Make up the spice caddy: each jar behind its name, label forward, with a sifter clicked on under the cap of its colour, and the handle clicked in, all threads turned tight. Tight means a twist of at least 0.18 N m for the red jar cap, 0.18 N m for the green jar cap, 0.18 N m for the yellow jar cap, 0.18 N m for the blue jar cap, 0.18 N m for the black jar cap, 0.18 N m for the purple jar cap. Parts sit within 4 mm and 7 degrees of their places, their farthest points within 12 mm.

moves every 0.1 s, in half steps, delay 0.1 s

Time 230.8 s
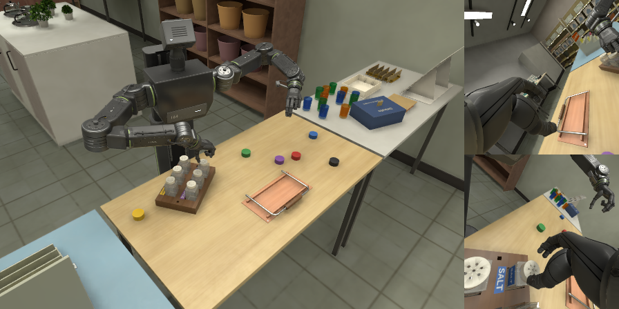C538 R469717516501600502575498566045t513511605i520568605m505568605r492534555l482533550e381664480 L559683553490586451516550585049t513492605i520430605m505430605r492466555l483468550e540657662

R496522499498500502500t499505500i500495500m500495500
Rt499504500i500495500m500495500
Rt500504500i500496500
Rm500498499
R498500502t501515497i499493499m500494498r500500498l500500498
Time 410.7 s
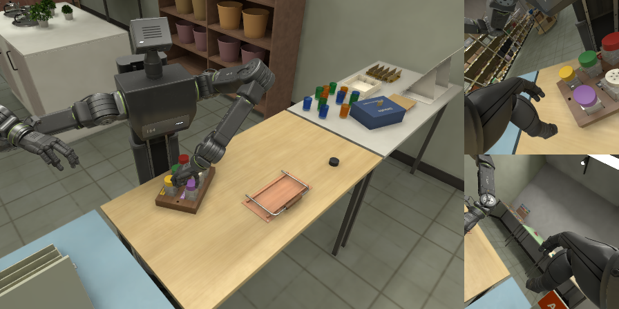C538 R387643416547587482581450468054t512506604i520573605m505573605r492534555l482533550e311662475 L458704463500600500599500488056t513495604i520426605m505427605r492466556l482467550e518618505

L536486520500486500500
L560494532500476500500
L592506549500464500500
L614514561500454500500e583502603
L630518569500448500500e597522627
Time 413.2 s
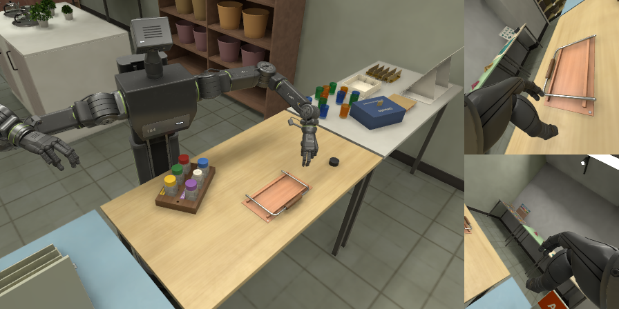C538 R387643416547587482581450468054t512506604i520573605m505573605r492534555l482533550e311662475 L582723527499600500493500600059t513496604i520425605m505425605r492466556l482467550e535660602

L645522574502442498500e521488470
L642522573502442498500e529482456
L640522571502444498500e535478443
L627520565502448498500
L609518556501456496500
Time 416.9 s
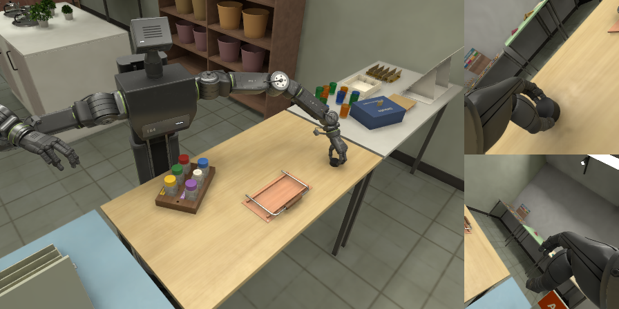C538 R387643416547587482581450468054t512506604i520573605m505573605r492534555l482533550e311662475 L620740546500600500443500582037t513484604i520435605m504435605r492467551l482467546e546660579

Lt500481496i499510499m501510498r500500498
Lt500485497i499508499m501508498r500500498l500499498
Lt500488498i499506499m501507499r500499498
Lt499491498i499505499m501505499
L494490501t500486498i499507499m500507499l500499499
L490478500500504500500t501478495i499511498m500511497r499499499e492494526
L470466493500518500500t503468490i498517497m500516495
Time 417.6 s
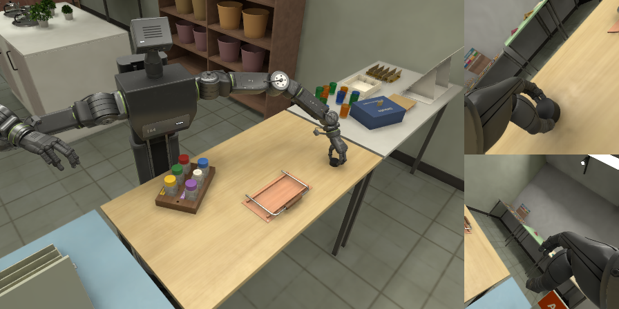C538 R387643416546587482581450468054t512506604i520573605m505573605r492534555l482533550e311662475 L620740546500600500444500583038t512485604i520435605m505434605r492466548l482465543e546659580

L445460487500534500500t503467489m500517495r500499499
L415460478500554500500r500499499
L391464470500570500500t503469490m499516495
L374468465498580500500t502473492i498513497m499514496
L366470462498586500500t501478494i499511498m500511497r500499500
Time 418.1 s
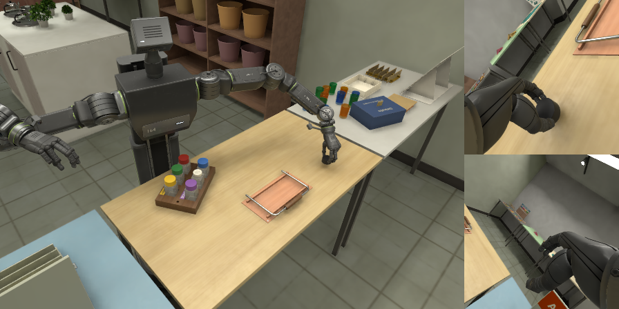C538 R387643416547587482581450468054t512506604i520573605m505573605r492534555l482533550e311662475 L601732540501600500482500598037t513485605i520435605m505435605r492464547l482465543e541656593

L364470463498588502500t501482496i499509499m500509498
L362470463500588502500t501485497i499507499m500508499
L359470461500588502500t501486498m500507499
L355470460500590502500t501487498i499507499
L351470461500588502500t501484497i499508499m500509498
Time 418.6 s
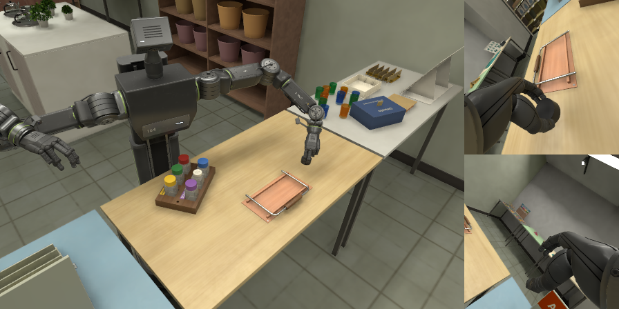C538 R387643416546587482581450468054t512506604i520573605m505573605r492534555l482533550e311662475 L577727533501600500535499594038t512486605i520435605m505434605r492464547l482465543e537655599

L349470459500586502500t501480495i499509498m500510497
L347470458498580502500t501478495i499510498m500511497e500500498
L345470458498574502500t502477494i499511498m500512497e503504493
L345470458500568502500t502475493i499512498e508506486
L343468458500562502500
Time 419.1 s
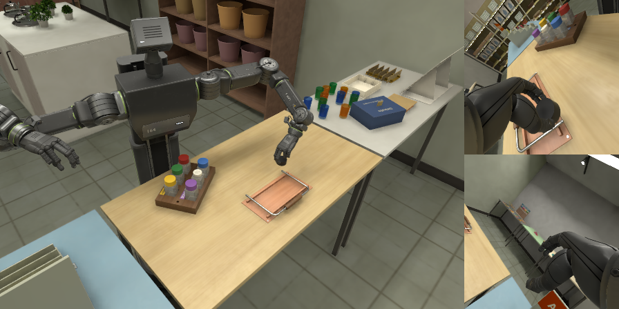C538 R387643416546587482581450468054t512506604i520573605m505573605r492534555l482533550e311662475 L547721524501600500578499562037t513485604i520435605m505435605r492464547l482465543e537654600

L345468458500556502500m500513496
L343468458501548504500t502477494m500513496
L343470458501542504500t501479494i498511498m500512496
L343470458501536504500t501481495i498509498m500510497
L345470458498530502500t501482496i499508499
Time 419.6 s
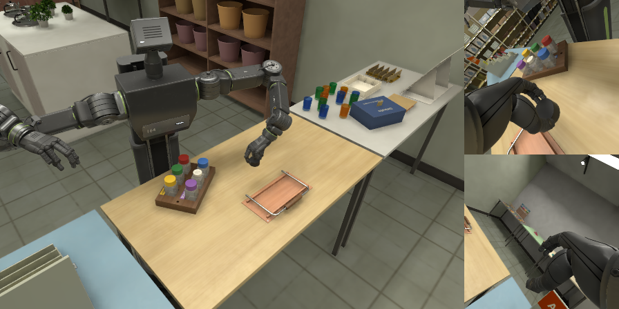C538 R387643416546587482581450468054t512506604i520573605m505573605r492534555l482533550e311662475 L513715514501600500595499531037t512485604i520436605m505435605r492464547l482465543e542655591

L345470460498524502500
L343468458498522502500e537498384
L343468460501520504500e533496360
L343468460501518504500e525488339
L347470461500516502500t501480495i498509498
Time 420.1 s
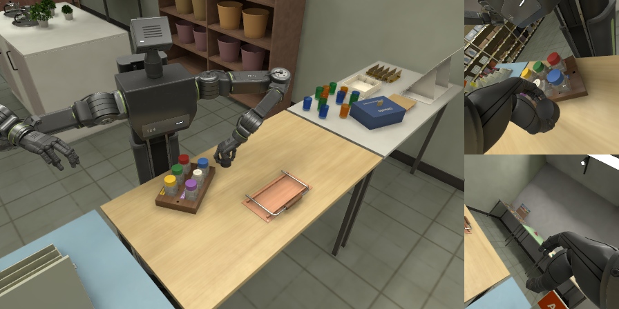C538 R387643416546587482581450468054t512506604i520573605m505573605r492534555l482533550e311662475 L486709505501600500598499518037t512485604i520436605m505435605r492464547l482465543e549655568

L360474465498516502500t502479495m501511497
L379480472498514502500t502478495i498510498
L412492483t502475494i499511498m500513497
L443504489500506502500t502475493i499512498m500513496
L471510497i499511498
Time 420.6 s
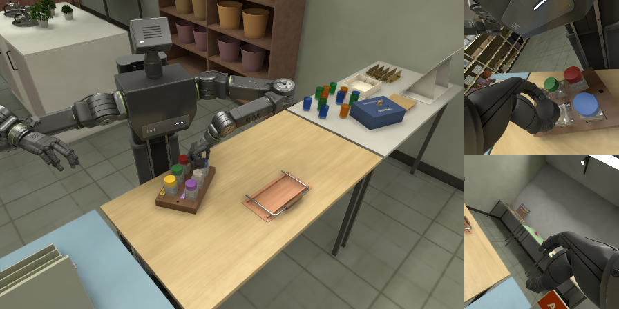C538 R387643416547587482581450468054t512506604i520573605m505573605r492534555l482533550e311662475 L464706499501600500600499510037t513485604i520436605m505435605r492464547l482465543e548653540

Lt502477494m500512496
Lt502478495i498510499m500512497
Lt502479495m500511497
Lt502480496i498509499
Lt501482496i499508498m500509497
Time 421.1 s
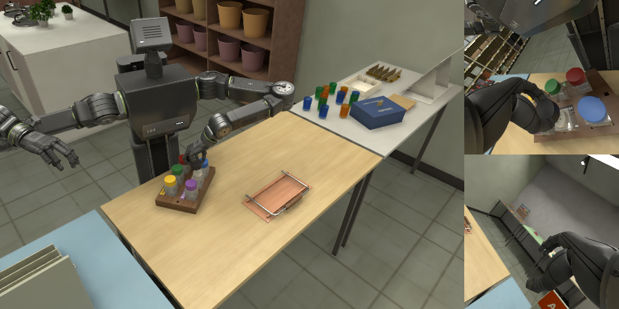C538 R387643416547587482581450468054t512506604i520573605m505573605r492534555l482533550e311662475 L462707499500600500600500509037t513485605i520436606m505435605r492464547l482465543e547654538

Lt501484497i499507499m500508498
hold
Lt501481496i499508499m500510498
Lt501479495i499510498m500511497
L503500504t501478495
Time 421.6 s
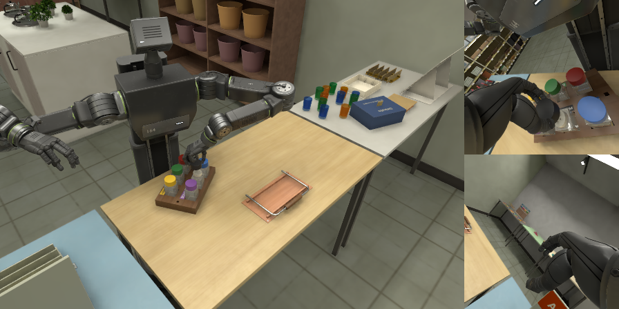C538 R387643416547587482581450468054t512506604i520573605m505573605r492534555l482533550e311662475 L463707499500600500600500509037t513485604i520436605m505435605r492464547l482465543e547654538

hold
hold
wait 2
L504506501
L506512501
L506524501
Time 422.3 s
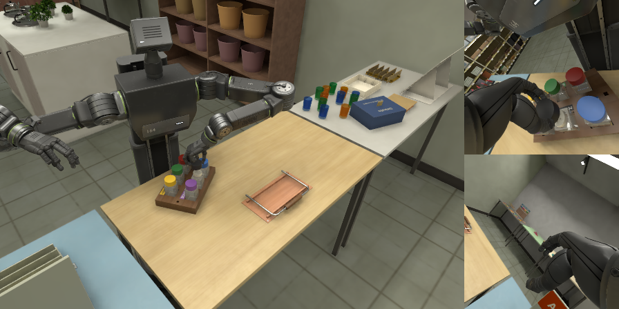C538 R387643416547587482581450468054t512506604i520573605m505573605r492534555l482533550e311662475 L463708499500600500600500509037t512485604i520436605m505435605r492464547l482465543e548654539

L504534501t502479495
L502540502
L501542504
L501536504
L500530502
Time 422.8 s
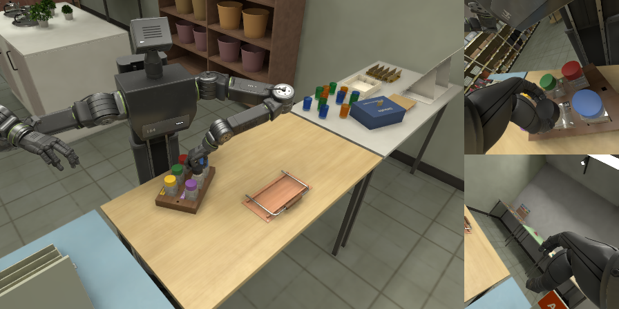C538 R387643416547587482581450468054t512506604i520573605m505573605r492534555l482533550e311662475 L464715499500600500600500509037t513485604i520436605m505435605r492464547l482465543e547658539

L500518502
L500510502
hold
hold
L500502502500518500500
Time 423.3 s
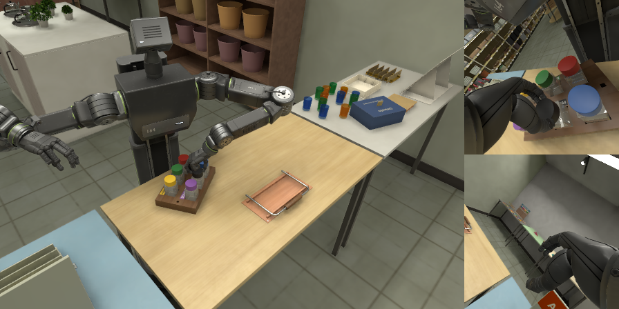C538 R387643416547587482581450468054t512506604i520573605m505573605r492534555l482533550e311662475 L464718499500600500600500509037t513485604i520436605m505435605r492464547l482465543e547659539

L502504502500540500500e493496471
L502504502500570500500
L502504502500592500500
L502504502500606500500t502478494i498510498
L502502502500612500500m500512497e457500406
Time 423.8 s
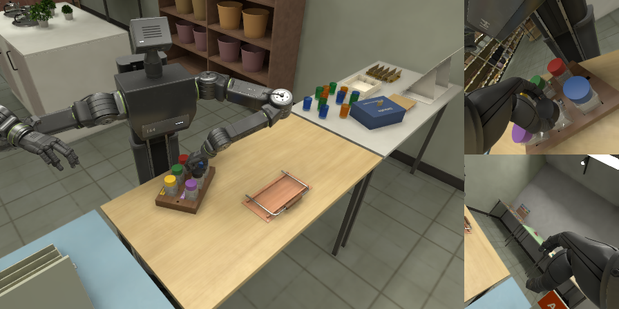C538 R387643416547587482581450468054t512506604i520573605m505573605r492534555l482533550e311662475 L464718499501600500594499465037t513485604i520436605m505435605r492464547l482465543e544659529

L502502502500614502500t502477494e448476397
L502502502500612500500t502476494i499511498e439444391
L502502502502598500500t502475493i499512498e436424401
L502502502502580500500t501481496i499509499m500510498e437426418
L501502504502552500500t500493499i499503499m500503499e454442445
